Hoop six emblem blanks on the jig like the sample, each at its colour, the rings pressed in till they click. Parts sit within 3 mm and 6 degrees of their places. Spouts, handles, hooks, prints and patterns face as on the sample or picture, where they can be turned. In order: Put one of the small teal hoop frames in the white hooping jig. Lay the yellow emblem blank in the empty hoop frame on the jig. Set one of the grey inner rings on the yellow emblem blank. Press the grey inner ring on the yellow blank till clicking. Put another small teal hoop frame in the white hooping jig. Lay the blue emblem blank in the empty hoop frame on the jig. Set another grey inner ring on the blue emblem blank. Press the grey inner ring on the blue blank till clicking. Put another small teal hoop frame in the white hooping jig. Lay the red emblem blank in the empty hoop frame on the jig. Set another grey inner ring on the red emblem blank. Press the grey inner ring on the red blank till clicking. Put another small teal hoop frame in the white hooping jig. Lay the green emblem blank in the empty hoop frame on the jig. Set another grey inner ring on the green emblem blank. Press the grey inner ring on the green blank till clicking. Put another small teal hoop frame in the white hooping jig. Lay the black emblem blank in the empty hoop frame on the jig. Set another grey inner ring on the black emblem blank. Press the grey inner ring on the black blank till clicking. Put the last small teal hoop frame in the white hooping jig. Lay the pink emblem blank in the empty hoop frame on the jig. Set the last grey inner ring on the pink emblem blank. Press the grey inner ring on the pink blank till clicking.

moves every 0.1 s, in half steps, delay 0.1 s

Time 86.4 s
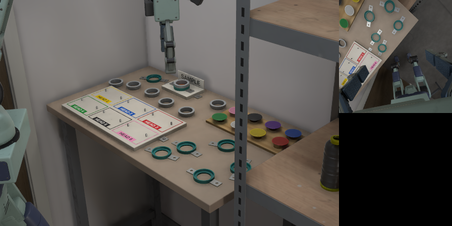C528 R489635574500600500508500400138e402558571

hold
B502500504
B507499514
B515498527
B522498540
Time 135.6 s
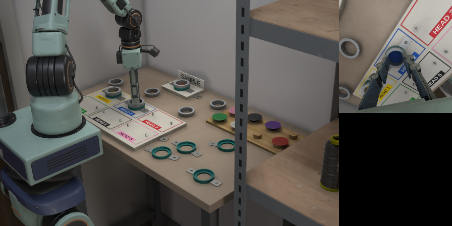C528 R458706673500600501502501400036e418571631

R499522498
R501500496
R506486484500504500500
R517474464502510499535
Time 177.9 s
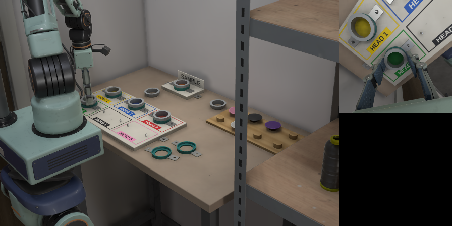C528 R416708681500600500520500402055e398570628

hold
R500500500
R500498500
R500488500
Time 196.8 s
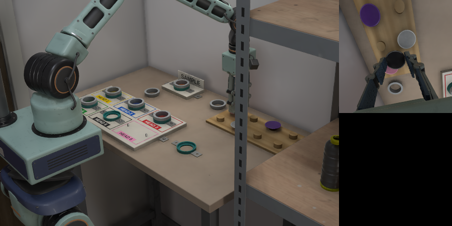C528 R540702643500600501425501434048e462592633

R397500511
R395500511
R397500511
R394500514
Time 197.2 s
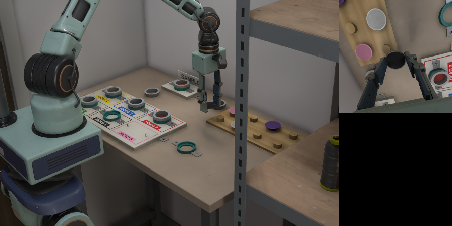C528 R518702646501600500425501434048e446581634

R396500513
R395500511
R397500511
R398500512
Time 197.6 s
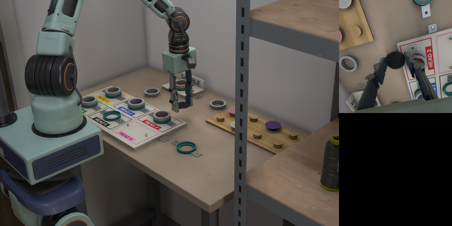C528 R494702648501600500425501434048e431573631

R398500512
R395500511501500502500
R395500511e440480477
R396500513
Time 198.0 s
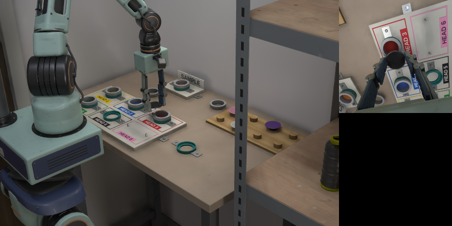C528 R472702651501600500425501434048e418567625

R396500513
R398504512
R402510511
R426520509
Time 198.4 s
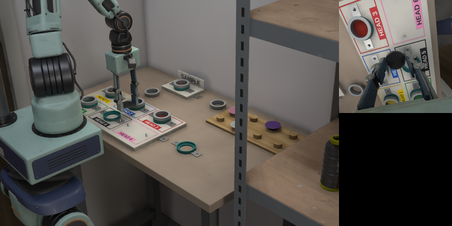C528 R449702654501600500425500434048e406564620

R453526504501502502500
R480518501
R494506500
hold
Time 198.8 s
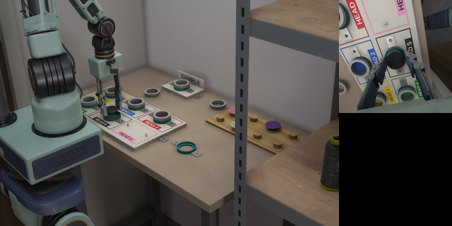C528 R438707655500600500424500435048e401565621

hold
R501506502
R502512501
R502510501
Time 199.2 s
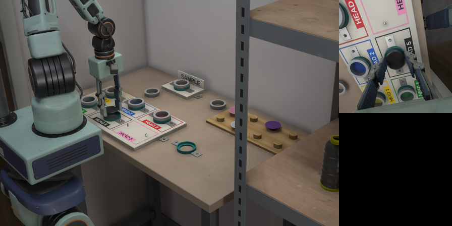C528 R438707655500600500424500435048e402565621

R500506500
R500504500
R500502500500500500507
hold
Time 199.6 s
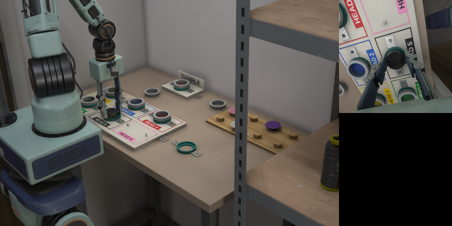C528 R438709655500600500424500435048e402566623

hold
hold
R501498502
R504484507
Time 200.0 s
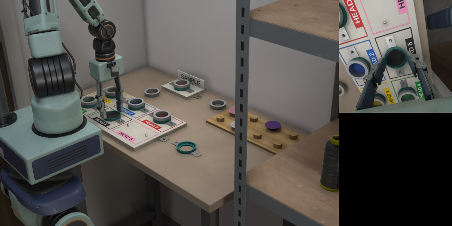C528 R438709655500600500424500435055e402566623

R513468517500500500513
R530468542
R544478565
R552488579
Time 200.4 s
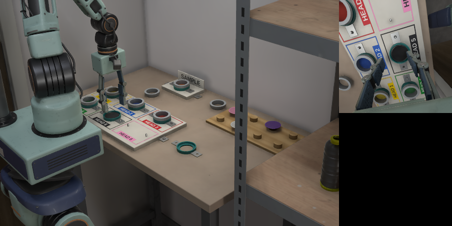C528 R441704660500600500424500435065e402565622

R554496581500498500500
R554500581
R555502583
R555502583e521548555
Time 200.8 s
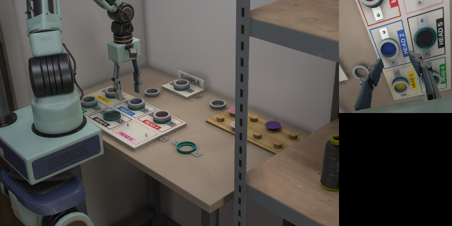C528 R453702677500600499425499434068e405573633

R554502581
R554508581
R548518572
R534528551
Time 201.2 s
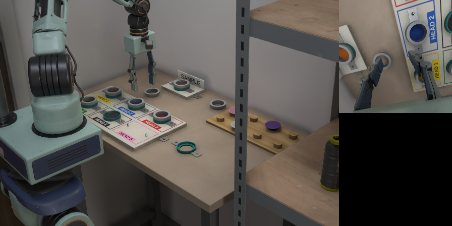C528 R465703695500600499425499434068e411585645

R521534532
R508522514
R503506503
R499500498502498499500
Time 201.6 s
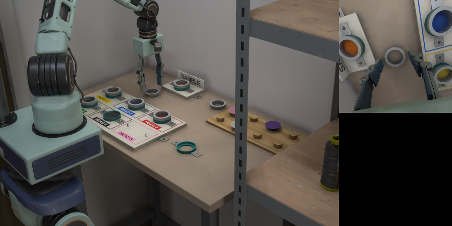C528 R470709703500600499425499434068e416593651

R499500498
hold
R500502500
R500510500
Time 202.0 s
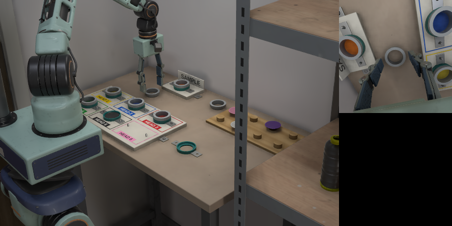C528 R470709703500600500425500434068e416592651

R500520500
R500520500
R500516500
R500510500
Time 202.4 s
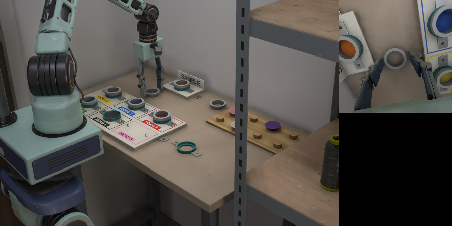C528 R470712703500600500425500434068e417594652

R500506500
hold
hold
R500500500500500500483
hold
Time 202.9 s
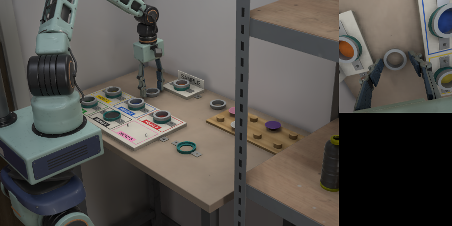C528 R470713703500600500425500434068e417595653

hold
hold
hold
hold
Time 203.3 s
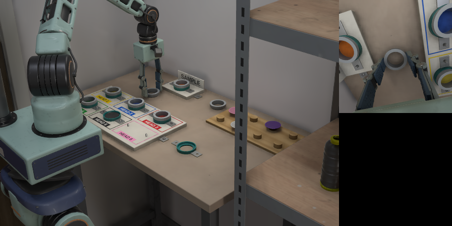C528 R470713703500600500425500434055e417595653

R500486500
R499460498
R490444484
R473444462
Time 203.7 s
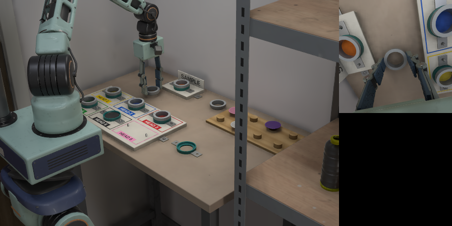C528 R470710703500600500425500434055e416592651

R457458439
R447476423e456444450
R443490416
R442496412
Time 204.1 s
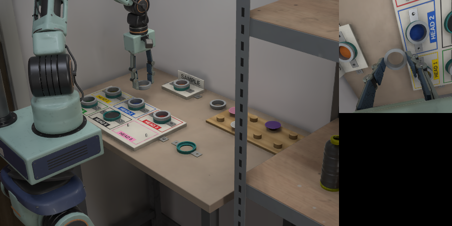C528 R462701691500600501425501434055e409580641

R442500412
R440500414
R440504414
R442508414
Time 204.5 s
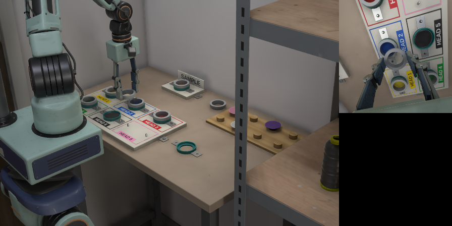C528 R449700672500600501425501434055e403569628

R451516426
R466526451
R483526474
R496514491
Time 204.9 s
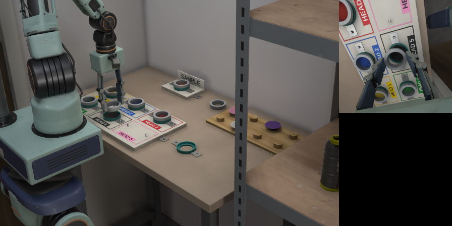C528 R438704656500600501425501434055e401564619

hold
R500500500
hold
R500502500
R501508502
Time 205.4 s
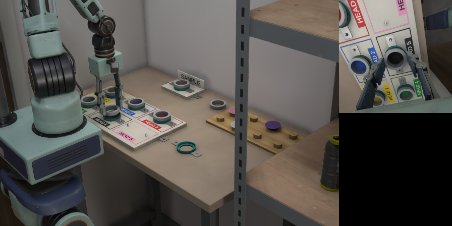C528 R438706655500600500425500434055e402564619

R501512502
R500512500
R500508500
R500504500
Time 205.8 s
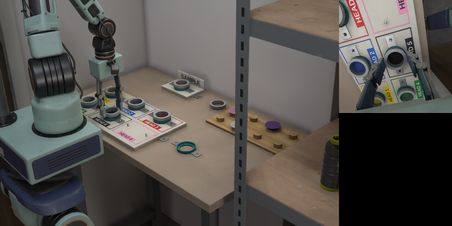C528 R438708655500600500425500434055e402565621

R500502500500502500510
R500502500500502500509
hold
hold
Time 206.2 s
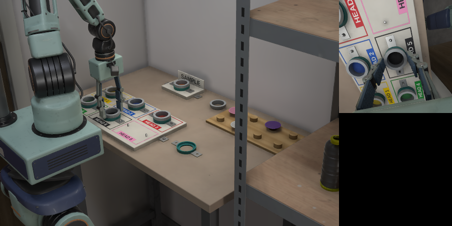C528 R438709655500600500425500434062e402565622

R500492500
R500482500
R500480500
R500490500
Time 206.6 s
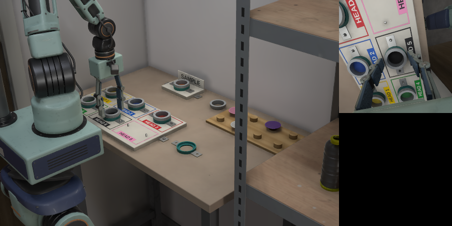C528 R438707655500600500425500434064e402565620

hold
R500500500
R499500498500498500472
hold
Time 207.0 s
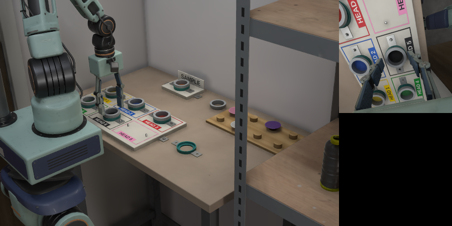C528 R438705655500600500425500434064e402564619

R500500500500500500500
hold
hold
hold
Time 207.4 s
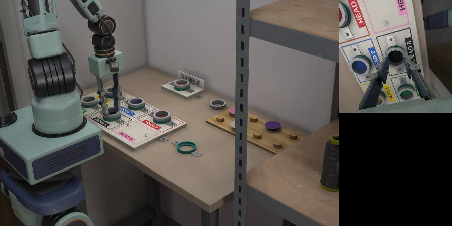C528 R438705655500600500425500434036e402564619

R500502500
R500508500
R500516500
R500522500
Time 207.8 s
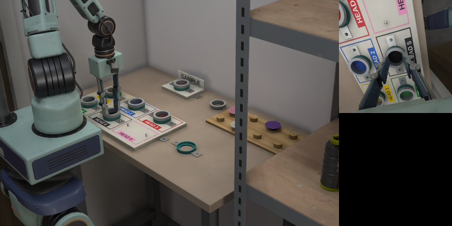C528 R438706655500600500425500434036e402564620

R500530500
R499538498
R500540500
hold
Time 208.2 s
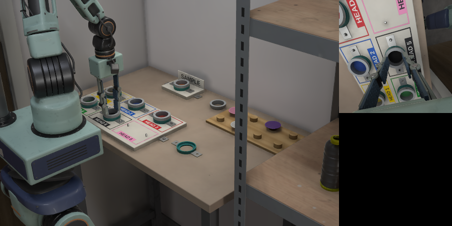C528 R438706655499600501425500434037e403564621

hold
R499520498
R501500498
R512486491
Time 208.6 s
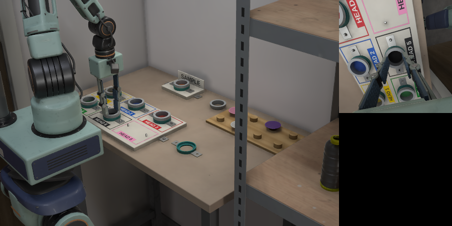C528 R438706655499600500425499434036e402565621

R529476476501500498535
R555478457
R575486441500500500500e537488484
R584494432
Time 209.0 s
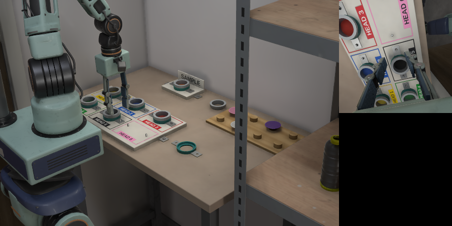C528 R446703648500600501425501434056e405562616

R585498430
R587500429
R587502429
R587502429498500499500
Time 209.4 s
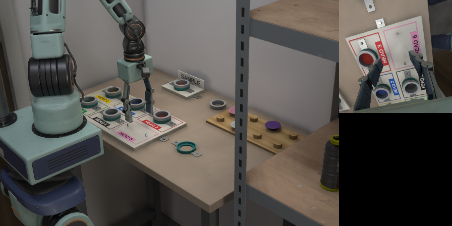C528 R465702633499600501425500434071e417560613

R585500430
R587500429
R587504431
R584512432
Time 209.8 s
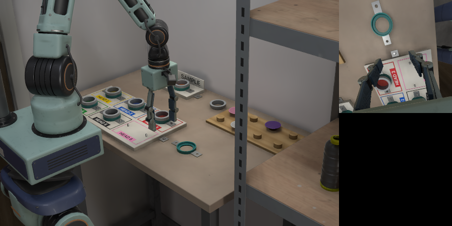C528 R484702618500600501425500434071e429562613

R580520433
R558534452e564530516
R532542473
R512530491
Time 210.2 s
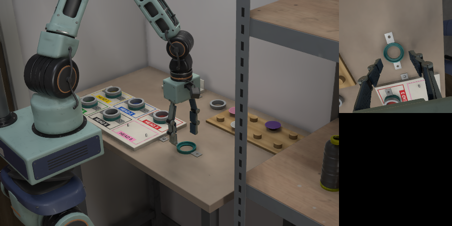C528 R498708606499600501425500434071e444567615

hold
hold
hold
R501510504
